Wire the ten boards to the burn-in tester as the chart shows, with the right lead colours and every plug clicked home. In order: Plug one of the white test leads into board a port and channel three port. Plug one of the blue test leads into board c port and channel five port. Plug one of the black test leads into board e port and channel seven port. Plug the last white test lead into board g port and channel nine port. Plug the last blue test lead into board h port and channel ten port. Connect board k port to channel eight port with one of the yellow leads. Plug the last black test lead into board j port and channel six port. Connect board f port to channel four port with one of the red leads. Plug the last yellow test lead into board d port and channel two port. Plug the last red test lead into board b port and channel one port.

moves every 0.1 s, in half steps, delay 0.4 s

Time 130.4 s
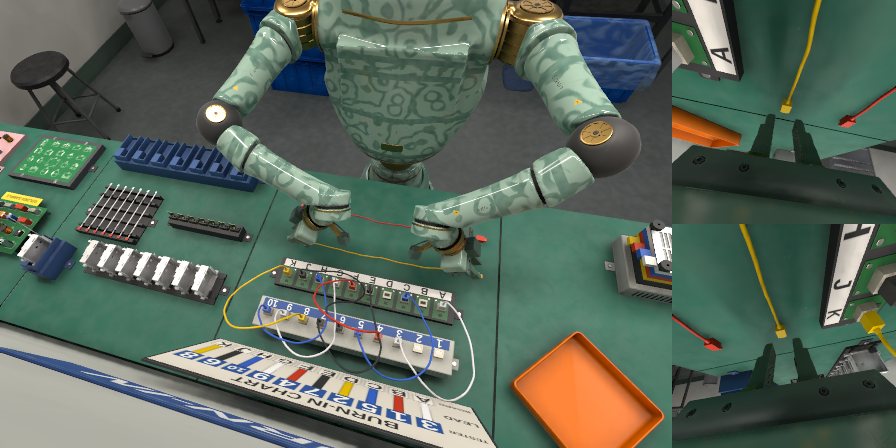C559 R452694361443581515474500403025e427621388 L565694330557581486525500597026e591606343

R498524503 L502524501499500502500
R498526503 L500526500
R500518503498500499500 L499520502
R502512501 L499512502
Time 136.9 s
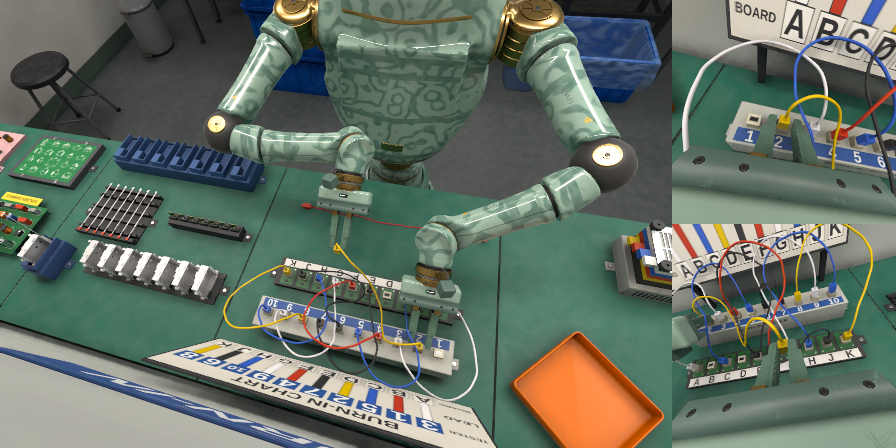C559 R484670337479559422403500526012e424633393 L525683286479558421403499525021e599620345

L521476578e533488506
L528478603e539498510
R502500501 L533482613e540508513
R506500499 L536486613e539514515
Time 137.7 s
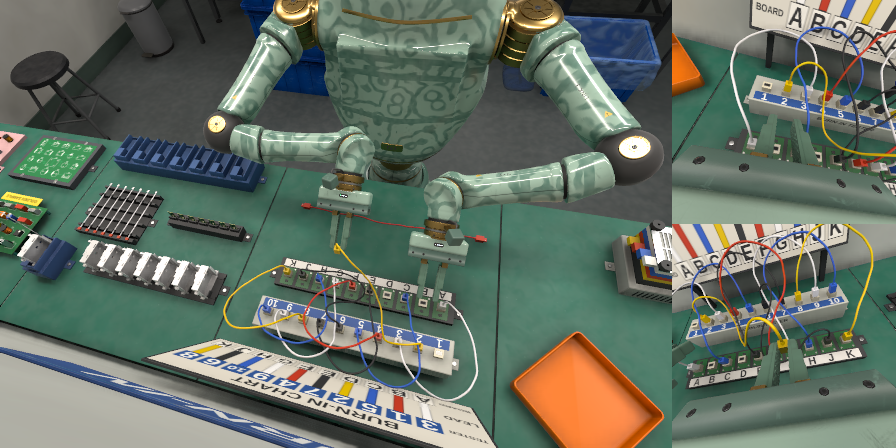C559 R484670336479559422403500526012e424633393 L532677311479558422403499525021e609619347

R596538464e593518468 L607462470e613454576
R586548458e589514474 L597462466e598462583
R558550455e566508483 L572470474e568476567
R529548455e540502491 L542482485e537488541
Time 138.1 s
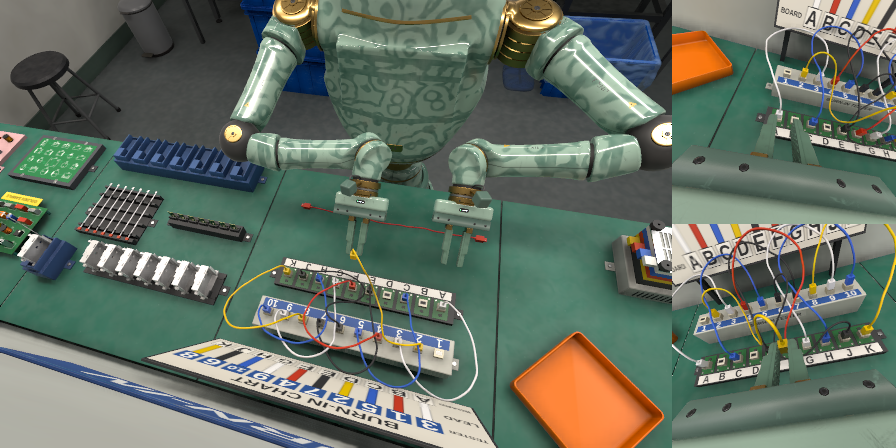C559 R495673333479559422403500526012e433636389 L548671324479558422403499525021e624618354

R508538461 L520492492
R498528472 L508496496
R498514486
R498504496
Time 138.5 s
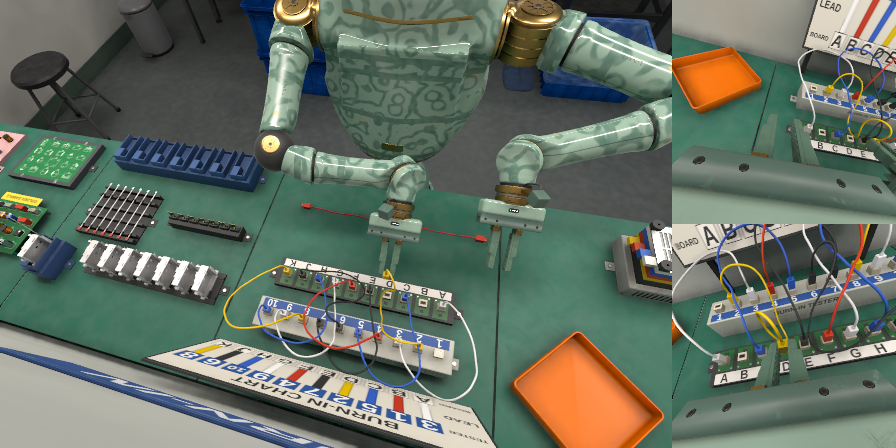C559 R511683324478559422403499526012e452639383 L566664318479559422403499525021e644610369

hold
hold
hold
hold
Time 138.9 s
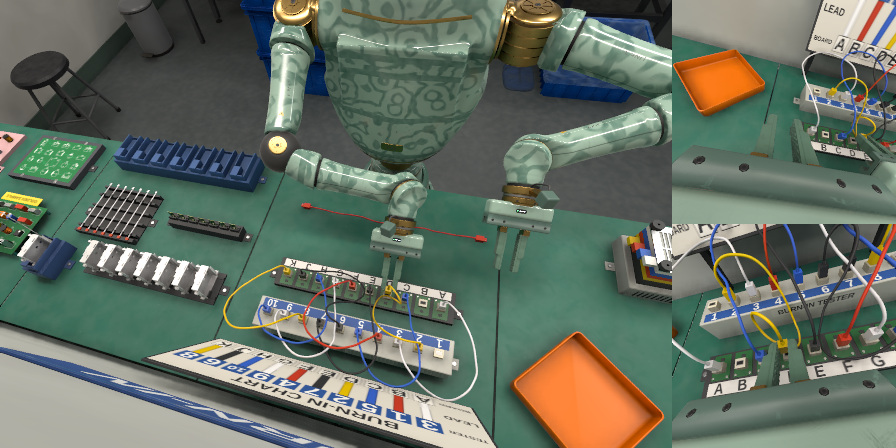C559 R511689319479559422403500526012e455639383 L568664317479559422403499525021e647609372

R497506500
R497514500
R499518502500500497500
R500518500
R499518502
R499522502504500501500
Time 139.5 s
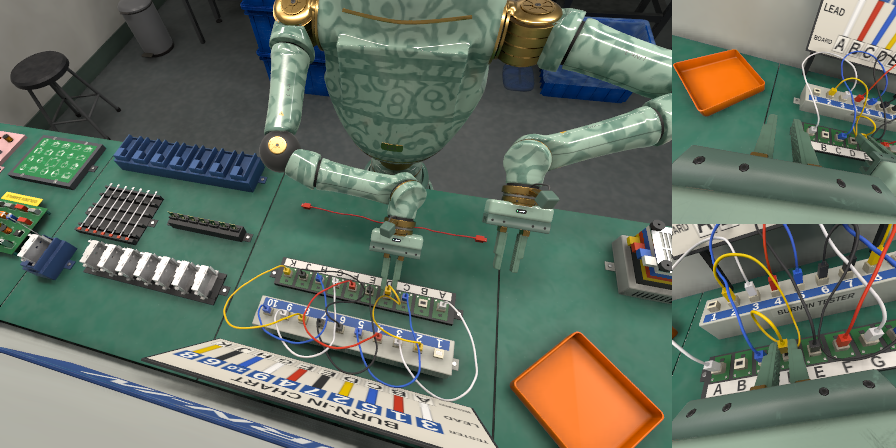C559 R511690319479559422403500526012e455640383 L568664317479559422403499525021e647609372

R498532503507500500500e506502499 L500500500
R498532503508500499500
R497534505511500498500
hold
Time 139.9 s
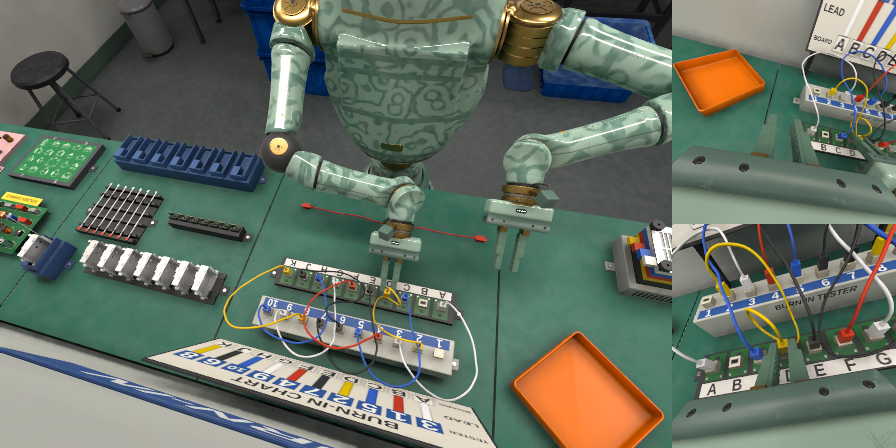C559 R511693319480558421403501526012e456641384 L568664318479558422403499525021e647609372

hold
hold
R499516502507500497500
R499500502501500498500
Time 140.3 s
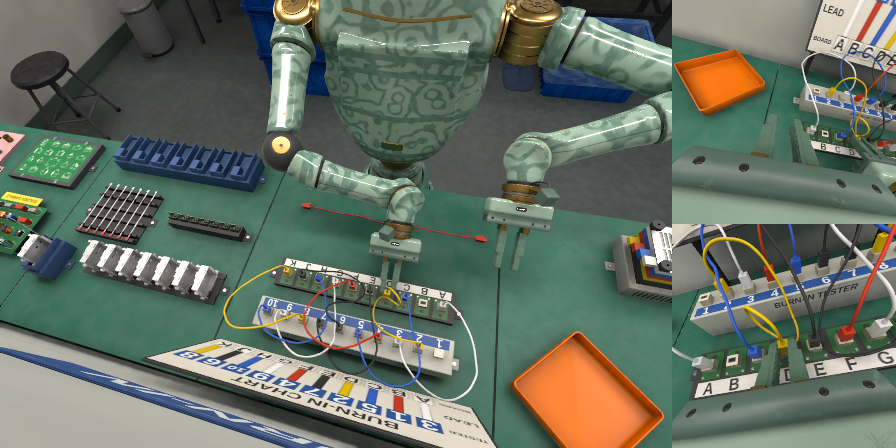C559 R511694319479557421403500525012e456641383 L568663318479558421403499525021e647609372

R500498500501500498500
R500496500501500498510
R500496500500500500508
R499496504 L500500500500500497500
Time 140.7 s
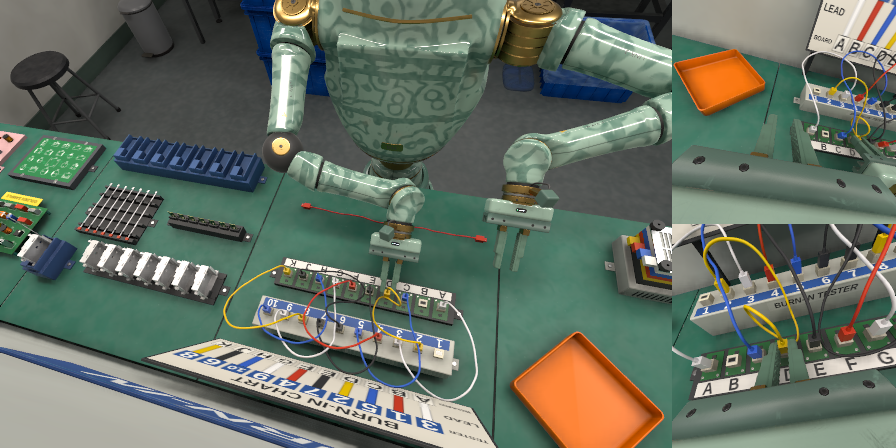C559 R511694319479557421403500525012e456641383 L568664318479559422403499525021e647609372

R500488522 L502506501502504494500
R500476542e484502506 L501510506506510487500
R494468557503496502500e474498506 L502508518516522474500
R485468563510492507500e463496508 L504506529522532462500
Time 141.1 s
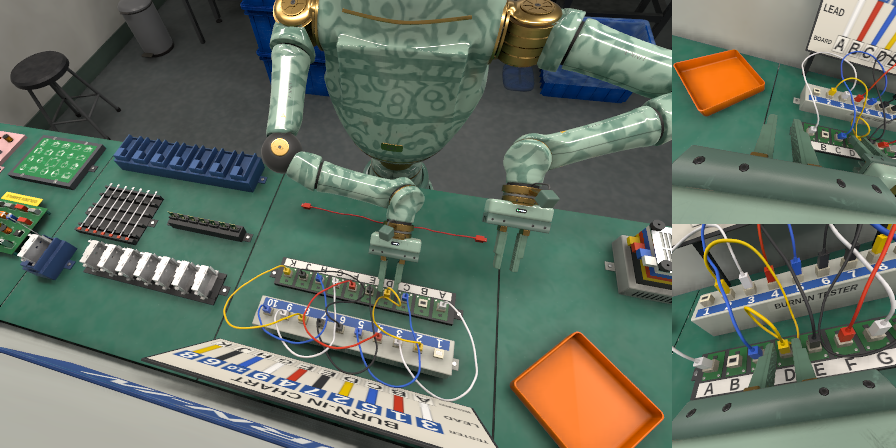C559 R511693319479558421403500525022e456641383 L568663317480559422403499525021e647609372

R474472565524482514500e452484506 L505508538525536457500
R467476565537472521500e446466501 L505510538525534457500
R461478566542468524500e443456502 L505512538523532457500
R455480568545466527505e444450503 L504512539521532459505
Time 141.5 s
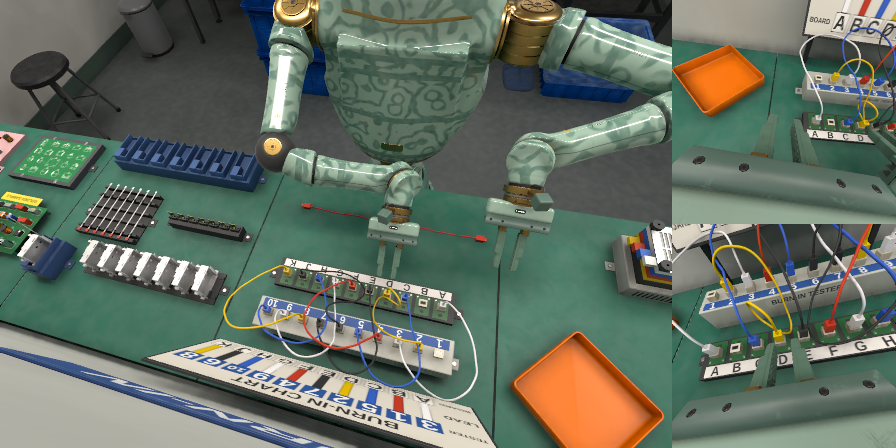C559 R509687330481560422402497522020e449641385 L568665321480570431409514540021e647606373

R445482571545464527500 L505514542523532460500
R438484574546464525500 L506516543523532460500
R432486577548464526500 L505518545523532460500
R427488580547464528500 L507520546523532460500
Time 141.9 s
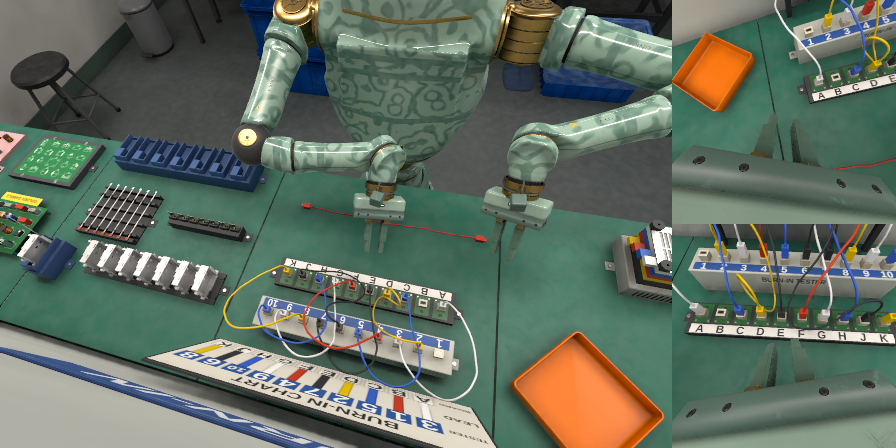C559 R502683342485575436402480500021e440635385 L569668328488584447427529562023e645603370

R426492578547464528500 L507522546523532460500
R427496576547464528500 L507524546523532460500
R433502568547466528500 L506526541521530459500
R440506561547466528500 L505528535521530459500
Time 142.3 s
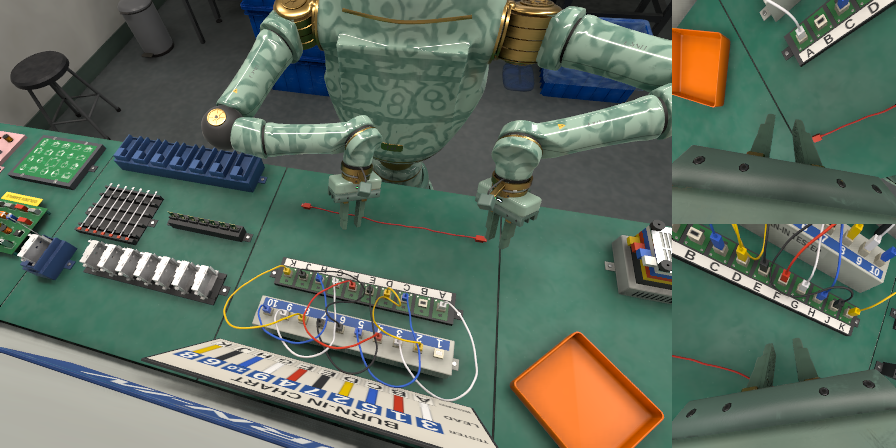C559 R487679361482591463414467461025e425622390 L570672339505594465458534584026e636597362

R447512555548464526500e496490502 L504530532523532460500
R454518548548464526500e506500495 L504532529522532462500
R461524541547464528500e521502483 L502534526522532462500
R466530535545466527500e529506479 L502536521521530463500
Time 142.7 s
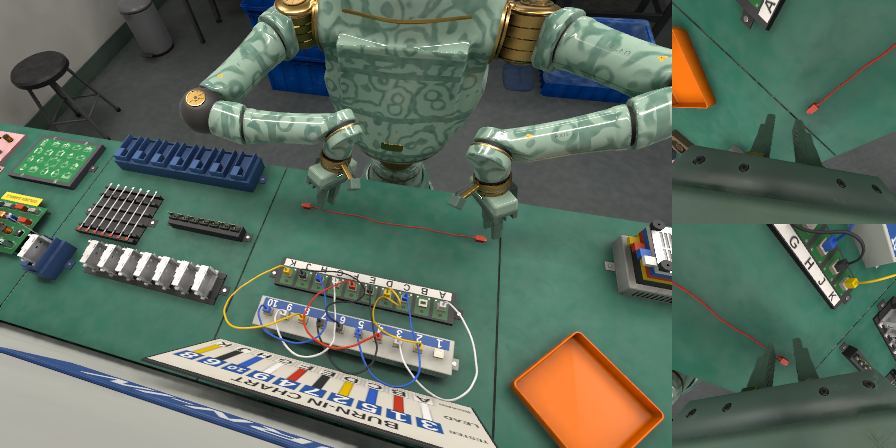C559 R474679374472595485432470433025e419617393 L572677347525594476485528595026e626595355

R472540529538470522500e530520482 L503542519519524469500
R480546522529476518500e525532488 L501544516513518478500
R488542514516488511500e515536496 L502540511506510487500e471544492
R494534508507496505500 L501530506502504497500e498542499
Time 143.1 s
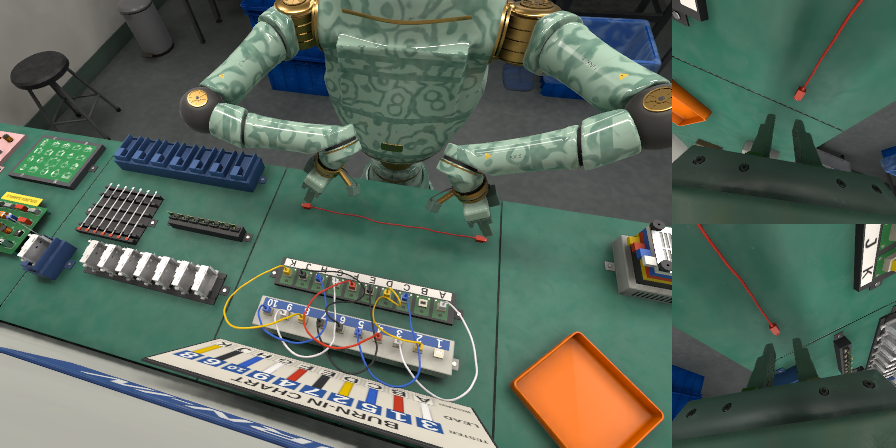C559 R464684383455589508458486410025e419616392 L572684353547587483515511598026e607596346

R499520504 L500516503e509528501
hold
hold
R500498500
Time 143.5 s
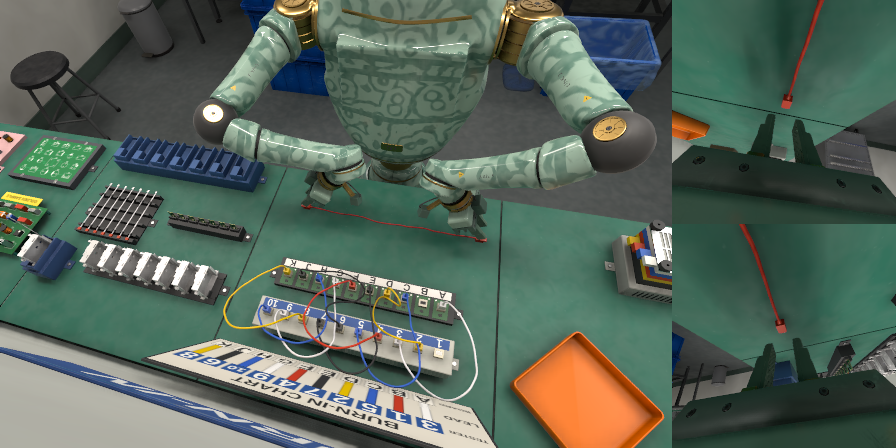C559 R460694388443581517472500404025e425623390 L573694355557581484527500596026e595606343

hold
hold
R498510499498500499494 L501510498500498500494
R497520500 L501522498
R497526500 L501526498
